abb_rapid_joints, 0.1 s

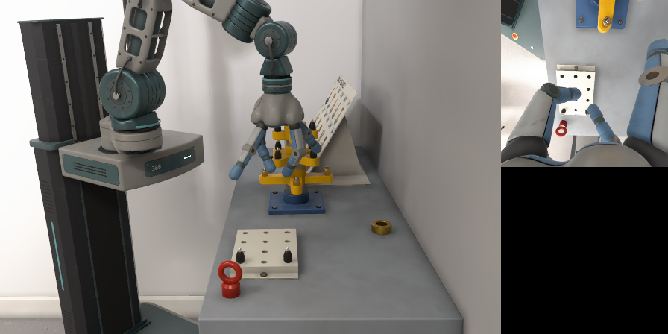R joints 31 -47 12 115 0 54 26, 528 8 169, -1 0 -100, 99 -17 -1, 25, tips 0 -22 157, 124 0 138, 0 22 157, -124 0 139. Torso joints 574. Base. Camera 1111 -841 482, -59 76 -29, 80 60 -4
MoveAbsJ [31.0,-46.8,12.4,114.5,-0.4,53.7,25.7], vmax, fine, tool0;
g_MoveTo 24.8;
Set_thumb [0.0,-22.1,157.2];
Set_index [123.8,0.0,138.0];
Set_middle [0.0,21.7,157.1];
Set_ring [-123.6,0.0,138.5];
Set_torso [573.5];
Set_base [0.0,0.0,0.0];

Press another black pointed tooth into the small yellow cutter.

MoveAbsJ [34.2,-44.8,20.2,110.0,0.1,49.9,6.8], vmax, fine, tool0;
Set_thumb [0.0,-22.1,156.9];
Set_index [123.9,0.0,137.9];
Set_middle [0.0,22.0,157.3];
Set_ring [-124.1,0.0,138.4];
